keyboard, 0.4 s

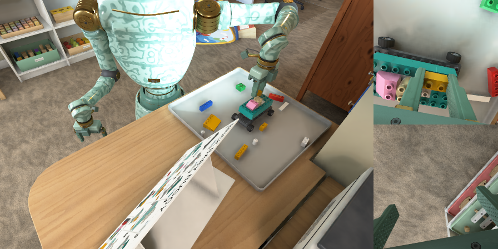R -451 881 694, 0 100 0, 100 0 -2, 110. L 281 558 679, 0 100 0, 76 0 65, 30. Base. Camera 1440, 1 74 67, 100 -1 0

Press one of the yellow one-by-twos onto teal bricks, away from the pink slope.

L> a1 f7 x11
